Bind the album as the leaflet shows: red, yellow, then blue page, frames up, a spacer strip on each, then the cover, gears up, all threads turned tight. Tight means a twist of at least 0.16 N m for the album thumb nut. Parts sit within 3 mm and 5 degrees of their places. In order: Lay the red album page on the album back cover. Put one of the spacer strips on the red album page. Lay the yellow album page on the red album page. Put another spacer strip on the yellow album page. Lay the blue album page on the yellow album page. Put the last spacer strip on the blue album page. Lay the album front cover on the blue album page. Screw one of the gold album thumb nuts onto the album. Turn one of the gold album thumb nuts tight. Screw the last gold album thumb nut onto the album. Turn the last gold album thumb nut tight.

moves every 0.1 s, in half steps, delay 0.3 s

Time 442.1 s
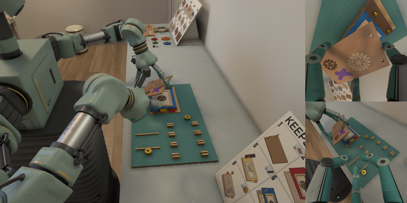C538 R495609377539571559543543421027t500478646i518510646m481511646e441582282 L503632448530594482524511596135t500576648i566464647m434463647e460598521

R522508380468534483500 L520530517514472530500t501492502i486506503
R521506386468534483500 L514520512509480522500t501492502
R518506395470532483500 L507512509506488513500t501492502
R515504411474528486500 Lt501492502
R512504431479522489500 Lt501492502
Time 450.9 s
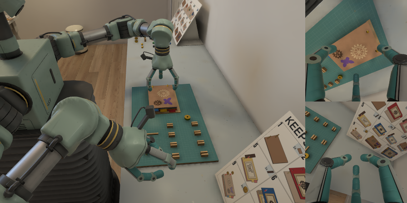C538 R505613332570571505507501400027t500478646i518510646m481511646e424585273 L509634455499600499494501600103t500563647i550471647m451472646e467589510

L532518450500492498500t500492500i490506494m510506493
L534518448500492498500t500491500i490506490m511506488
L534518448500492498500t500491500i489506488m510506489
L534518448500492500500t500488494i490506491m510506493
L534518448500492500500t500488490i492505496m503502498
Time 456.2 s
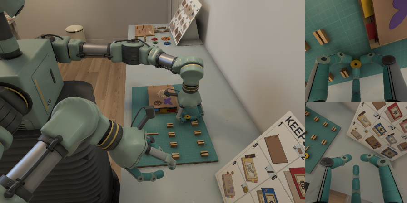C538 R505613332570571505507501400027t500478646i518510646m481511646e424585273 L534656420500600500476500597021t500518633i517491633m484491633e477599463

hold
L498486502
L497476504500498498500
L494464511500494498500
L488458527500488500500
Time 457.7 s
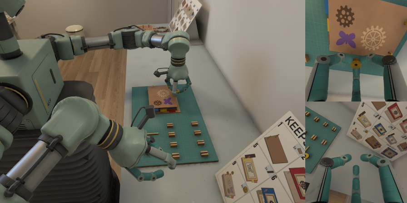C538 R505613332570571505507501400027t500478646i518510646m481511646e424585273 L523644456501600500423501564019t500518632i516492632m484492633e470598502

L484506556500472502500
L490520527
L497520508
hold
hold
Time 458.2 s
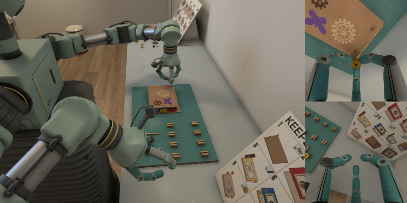C538 R505613332570571505507501400027t500478646i518510646m481511646e424585273 L518643474500600500408501538019t500518632i516492632m484492633e463599516

R498496502
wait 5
L498496500
hold
hold
hold
L498498502
hold
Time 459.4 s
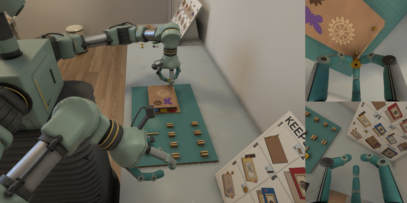C538 R505613332570571505507501400027t500478646i518510646m481511646e424585273 L518645474500600500408500538019t500518632i516492632m484492633e463600516

hold
L491498495502500498500
L483500489
L482504487504500499500
L485506492
L490506497t500497498i495503497m507503495
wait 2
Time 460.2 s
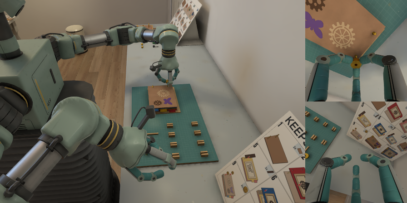C538 R505613332570571505507501400027t500478646i518510646m481511646e424585273 L516646472501600502408500538019t500518632i516492632m484492633e463601516

hold
hold
L498500500
L498504500
L498508500500500498500
L498510502
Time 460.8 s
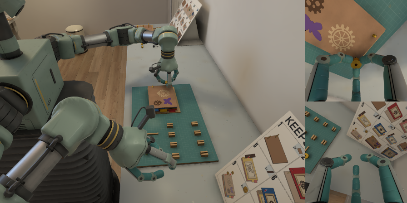C538 R505613332570571505507501400027t500478646i518510646m481511646e424585273 L516646472501600502408500538019t500518632i516492632m485492632e463601516

L498512502
L498510502
hold
hold
hold
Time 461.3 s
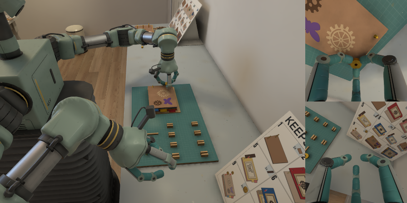C538 R505613332570571505507501400027t500478646i518510646m481511646e424585273 L516649472502600502408501538019t500518632i516492632m485492632e463603516

L498502502498532500500i493502497m507504496
L498502502500566500500t500496498
L498502502500602500500m508504495
L498502502500624500500
L500502502500636500500
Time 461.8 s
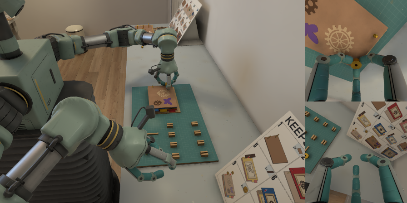C538 R505613332570571505507501400027t500478646i518510646m481511646e424585273 L516649471502600501415501553019t500518632i515492631m484492632e462603517

L500502502500640498500
L500502502500640498500
L500500502500640500500
L500502502500642500500
L500500502500642500500
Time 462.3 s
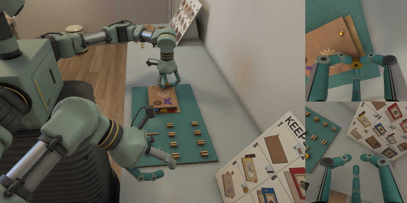C538 R505613332570571505507501400027t500478646i518510646m481511646e424585273 L516649471503600499500501600019t500518631i515492631m484492631e461597519

L500502502498642498500
L500502502498640498500i493504497m508503496
L498500502500640500500
L498500500500640500500
L498502500500640500500e506486489
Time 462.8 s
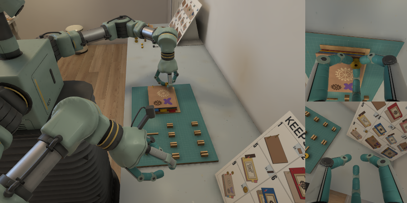C538 R505613332570571505507501400027t500478646i518510646m481511646e424585273 L516649471501600496589501546019t500517631i515492631m484492631e461591519

L498502500500640498500
L498502500500642498500
L498502500500642498500
L498502500500640500500
L498502500500640500500
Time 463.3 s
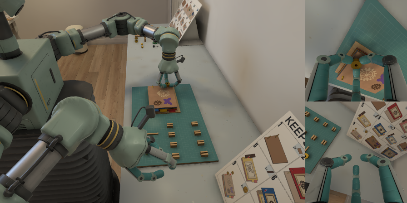C538 R505613332570571505507501400027t500478646i518510646m481511646e424585273 L516649471498600498582501443019t500517631i515492632m485492632e462586517

L498502500500640500500
L498502502500642500500
L498502502500642500500
L498502502500642500500
L498502502500640500500
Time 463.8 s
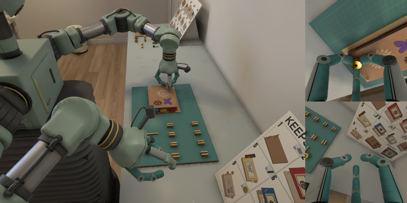C538 R505613332570571505507501400027t500478646i518510646m481511646e424585273 L516649471497600501487501401019t500517631i515492632m484492632e462581515

L498502502500638500500
L498502502500624500500
L498502502500602500500
L498502502500564500500
hold
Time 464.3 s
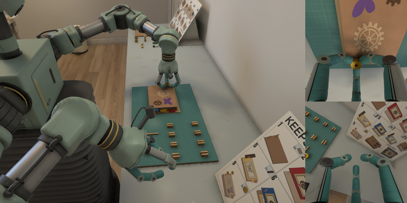C538 R505613332570571505507501400027t500478646i518510646m481511646e424585273 L516649471500600503407501463019t500518631i515492632m484492632e462578514

L498502502500510500500
hold
hold
hold
L498498502
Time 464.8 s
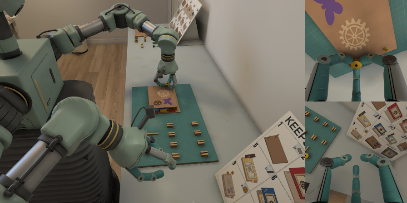C538 R505613332570571505507501400027t500478646i518510646m481511646e424585273 L516649471501600502400501491019t500518631i515492632m484492632e462577514

hold
hold
hold
L498498502
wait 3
L498500502498496500500t500497499i495503497m506502497
L498500502498488500500t500499500i498501499m502501499
L498500502496462499500t500501500i501500500m499500500
L498498502494432501500t500502500i502499500m498499500
L497498504496400501500t500504500i503498500m497499500
L497496504498376500500t500504500i503497500m497498500
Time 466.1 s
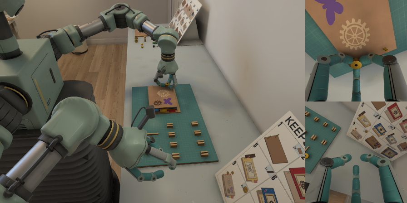C538 R505613332570571505507501400027t500478646i518510646m481511646e424585273 L516649471500600502401501486020t500518632i516492632m484492632e462577515

L498496502500364500500
L498496500500358500500i502498500
L498496500500358500500t500501500m499499500
L498498502500358500500
L498498502500358500500
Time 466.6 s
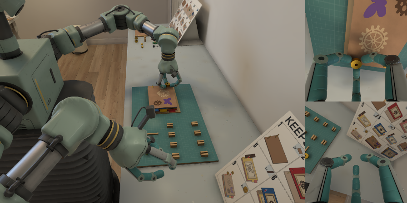C538 R505613332570571505507501400027t500478646i518510646m481511646e424585273 L516649471500600500445500416029t500523632i519490632m480489632e461580516

L498498502500358500500
L498498502500358500500
L498498502500360500500i500499500
L498498502500358500500m500499500
L498498500500358500500
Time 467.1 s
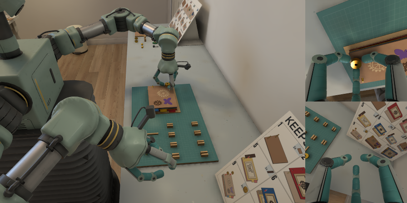C538 R505613332570571505507501400027t500478646i518510646m481511646e424585273 L516649471500600500551500414031t500523632i520489632m479489632e462583517

L498498502500358500500
L498498502500360500500
L498498502500358500500e504532499
L498498500500358500500
L498498500500358502500
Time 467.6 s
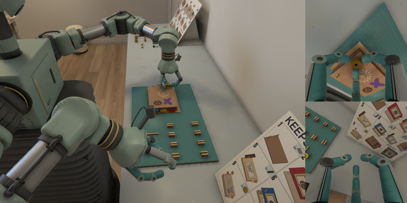C538 R505613332570571505507501400027t500478646i518510646m481511646e424585273 L516649472500600500600500507031t500524632i520488632m479488632e462587518

L498498502500358502500
L498498502500358500500
L498498502500358500500
L498496500500360500500
L498498502500360500500
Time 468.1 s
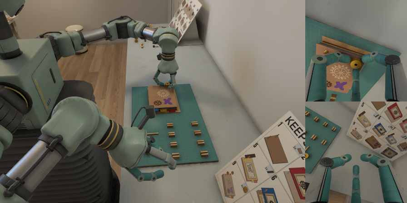C538 R505613332570571505507501400027t500478646i518510646m481511646e424585273 L516649472500600500539501592031t500524632i520488632m479488632e462594518

L498498500500358500500
L498498502500360500500
L498498502500376500500
L498498502500398500500
L498498502500436500500
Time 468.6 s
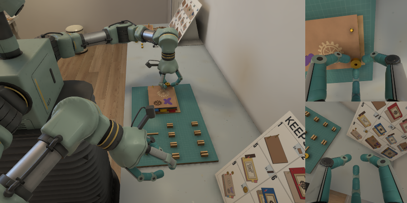C538 R505613332570571505507501400027t500478646i518510646m481511646e424585273 L516649471500600500435500576031t500524632i520488632m479488632e462600517

L498498502500470500500
hold
hold
hold
L496496501498502500500t500495500i496502500m504503500
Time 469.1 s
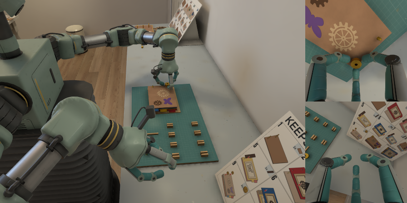C538 R505613332570571505507501400027t500478646i518510646m481511646e424585273 L516649472500600500404500527031t500524632i520488632m479488632e463603516

L496494501498504500500
L498494502500506500500i496503500
L498496500500508500500t500497500i496503500m504502500
L498498500500508500500t500497500i499501500m504502500
L498498502500512500500t500502500m501500500
L498498502500536500500t500499499i496502498m504502497
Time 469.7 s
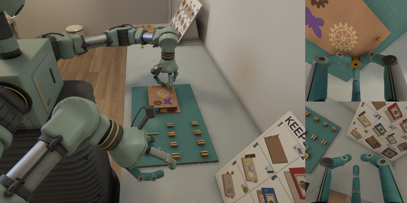C538 R505613332570571505507501400027t500478646i518510646m481511646e424585273 L516648472500600499404500530023t500519632i517490632m483490633e463602517

L498498502500566500500t500496497i492505495m508505494
L496498501500600500500t500493495i489507492m511506492
L498498502500622498500t500496498i494505496m507503496
L498496502498636498500t500496498i494505496
L498496502498640498500t500495498i493505496m507504496
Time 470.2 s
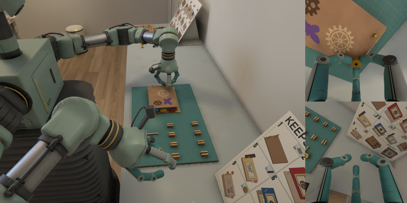C538 R505613332570571505507501400027t500478646i518510646m481511646e424585273 L516649471500600500417500555019t500518632i515490632m485492632e462600517

L498496502500642500500t500494497i492506495m508505495
L498496502500640498500t500494496i491506494m509505494
L498496502500640498500
L498496502500640498500
L498498502500642500500
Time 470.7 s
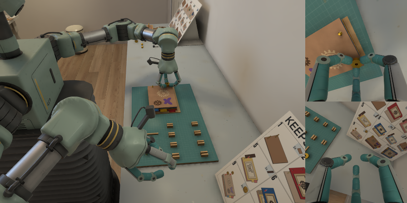C538 R505613332570571505507501400027t500478646i518510646m481511646e424585273 L516649471500600500508500600018t500518632i514491632m485492632e462593518

L498496500500642500500
L498496500500642500500
L498496500498640498500i493507494
L498496500498640498500
L498496500500640498500
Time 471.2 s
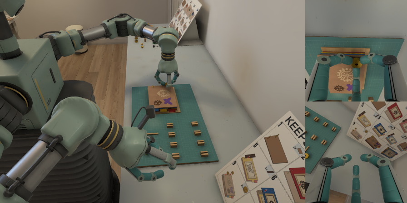C538 R505613332570571505507501400027t500478646i518510646m481511646e424585273 L516649472500600500592500539018t500518631i514491632m485492632e462587517

L498496500500642498500
L498496500500642500500
L498498502500642500500
L498496500500640500500
L498496500500640498500
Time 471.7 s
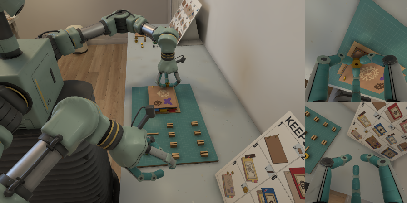C538 R505613332570571505507500400027t500478646i518510646m481511646e424585273 L516649472500600499576499435018t500518631i514491632m486492631e461583517

L498496500500640498500
L498496500500642498500e503496494
L496498499500642500500
L496498499500642500500
L498496500500638500500
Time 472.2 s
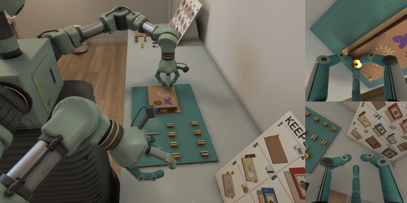C538 R505613332570571505507500400027t500478646i518510646m481511646e424585273 L516649472500600500478500403018t500518631i515491632m486492631e461579516

L498496500500624500500
L498496500500602500500
L498498502500564500500m508505495
L496496501500530500500
hold
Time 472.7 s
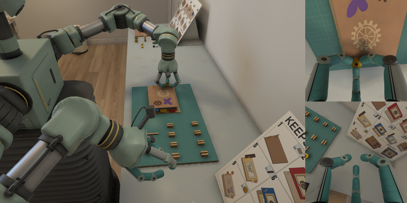C538 R505613332570571505507501400027t500478646i518510646m481511646e424585273 L516649471500600500404500471018t500518631i514491632m486492631e461577515

hold
hold
hold
hold
L498496500500498500500t500497498i496504497m504503497
L498496500500490500500t500499500i499500500m501500500
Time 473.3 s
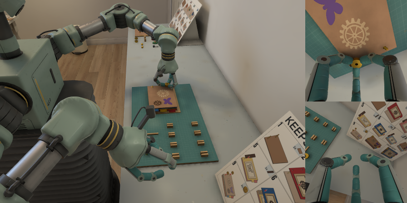C538 R505613332570571505507501400027t500478646i518510646m481511646e424585273 L515649472500600500400500490018t500518631i514491631m485492632e461577515

L498496500500464500500t500501500i501499500m499499500
L498498502500432500500t500503500i502499500m498499500
L498498502500398500500t500504500i503498500m497499500
L498498502500376500500i503498500
L498496502500364500500m498499500
L498496502500360500500i502499500m498498500
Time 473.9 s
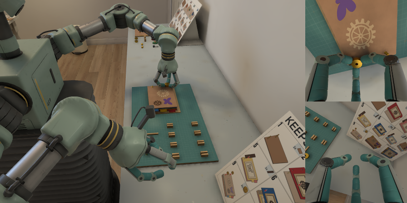C538 R505613332570571505507501400027t500478646i518510646m481511646e424585273 L516649471500600500411499455024t500522632i516490632m483490632e461578516

L498496502500358500500i502499500
L498498502500358500500m498499500
L498498502500358500500
L498498502500358500500
L498498502500358500500
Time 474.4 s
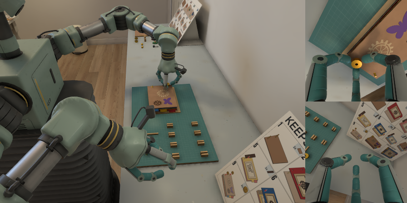C538 R505613332570571505507501400027t500478646i518510646m481511646e424585273 L516648471500600499497499400030t500523632i520488632m480488632e461580516

L498498502500358500500
L498498500500358500500
L498498500500358500500
L498500502500358502500
L498498502500358502500
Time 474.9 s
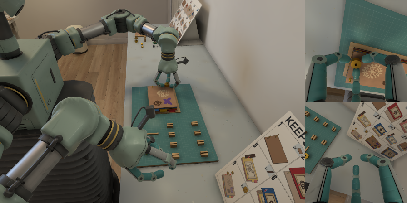C538 R505613332570571505507501400027t500478646i518510646m481511646e424585273 L516648471500600499588500453031t500523632i520488632m479488632e461584517

L498498502500358500500e504530499
L498498500500358500500
L498498502500358500500
L498498502500358500500
L498498502500360502500
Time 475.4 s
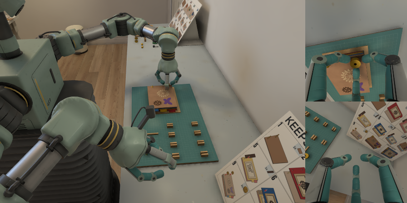C538 R505613332570571505507501400027t500478646i518510646m481511646e424585273 L516649471500600499581500558031t500523632i520488632m479488632e462590518

L498498500500360502500
L498498500500358502500
L498498502500358500500
L498498502500358500500
L498496502500362500500
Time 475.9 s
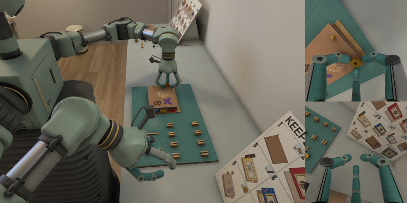C538 R505613332570571505507501400027t500478646i518510646m481511646e424585273 L516648471500600499485501599031t500523632i520488632m479488632e462595517

L498498500500376500500
L498498502500398500500
L498498502500436500500
L498498502500470500500
hold
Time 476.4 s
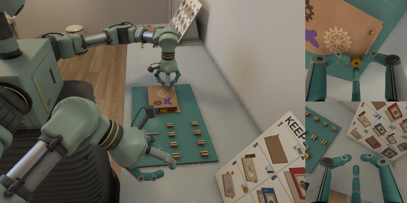C538 R505613332570571505507501400027t500478646i518510646m481511646e424585273 L516649471500600500408500540031t500523632i520488632m479488632e462601517

hold
hold
L496498501500502500500t500495500i497503500m504502500
L496498501500504500500
L498498502500506500500i496502500m504502500
L498496502500508500500t500502500i496502500m504502500
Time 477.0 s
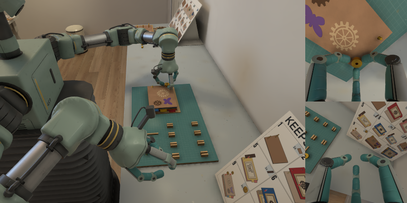C538 R505613332570571505507501400027t500478646i518510646m481511646e424585273 L516649471500600500404500527029t500522632i520488632m480489632e463602517

L500498502500508500500i496502500m504502500
L500498502500512500500i499501500m504502500
L498498502500536500500t500498499i498501498m502501498
L496498501500566500500t500494498i494503496m506503496
L496498501498600500500t500492496i490505493m510505493
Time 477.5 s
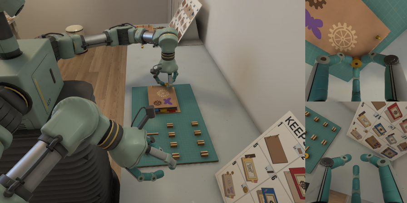C538 R505613332570571505507501400027t500478646i518510646m481511646e424585273 L516649471500600500406500533022t500522632i516491633m485492633e463601517

L498498502498622500500t500494497i492505494m509504494
L498496502498636498500t500496498i493505496m507503495
L498496502500640498500i493506495m508503495
L498496502500640498500t500495497i491506494m509503494
L498496502500640498500i491507494
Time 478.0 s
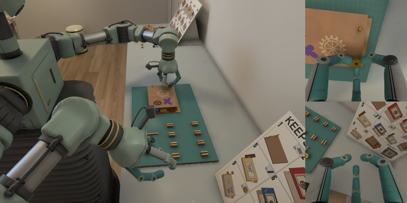C538 R505613332570571505507501400027t500478646i518510646m481511646e424585273 L516649471500600499454501589019t500519631i515491631m486493632e462597518

L498496502500640498500
L500496502500642500500
L499496504500642500500
L499496504500642500500m510503494
L498496502498640498500e500488498
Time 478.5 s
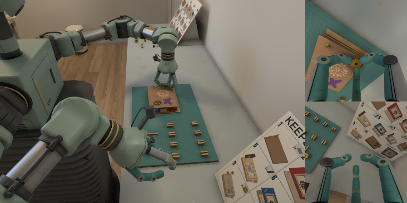C538 R505613332570571505507501400027t500478646i518510646m481511646e424585273 L515649471500600500558500581018t500518631i515491632m486493631e462590518

L500496502498640498500
L500496502498640498500
L500496502500642498500
L498496502500642498500
L498496502500642498500
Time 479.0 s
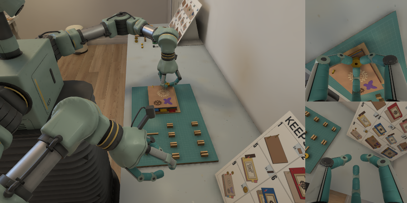C538 R505613332570571505507501400027t500478646i518510646m481511646e424585273 L515649471500600499599500485018t500518631i515491632m486493631e462586518

L498496500500640500500
L500496500500640500500
L498496500500640500500
L498498500500642498500
L498498500498642500500
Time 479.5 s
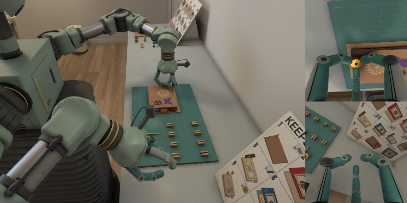C538 R505613333570571505507500400027t500478646i518510646m481511646e424585273 L515649472500600500532500405018t500518631i515491632m486493631e461582517

L498498500500642500500
L498496500500640500500
L496496499500638500500
L496496499500624500500
L496498499500604500500
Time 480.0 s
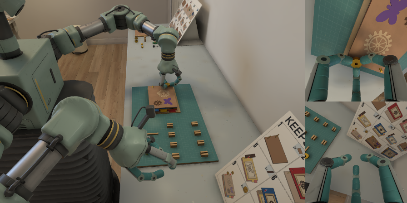C538 R505613332570571505507500400027t500478646i518510646m481511646e424585273 L516649472500600500430500429018t500518631i515491632m486493631e461578516

L496496499500564500500
L496496499500530500500
hold
Li490506493
hold
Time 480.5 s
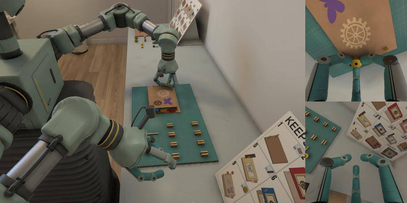C538 R505613332570571505507500400027t500478646i518510646m481511646e424585273 L516649472500600500401500490018t500518631i515491632m486493631e461576515

hold
L498498500500496500500t500497499i495503497m505502498
L498498500500490500500t500501500i500501500m501500500
L496496499500462500500t500502500i501499500m499499500
L496498499500432500500t500503500i502499500m498499500
L498498500500398500500t500503500i503498500m497498499
L498496502500376500500t500503500
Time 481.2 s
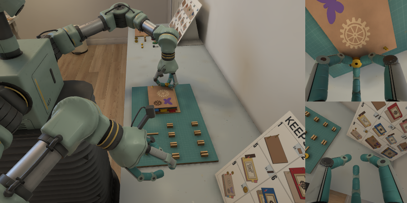C538 R505613332570571505507501400027t500478646i518510646m481511646e424585273 L516649472500600500402500483021t500520632i516490632m484492632e461577515

L498496502500364500500t500501500
L498498502500360500500i502499500m498499500
L498498502500358500500
L498498502500358500500
L498498502500358500500t500501501m499499501
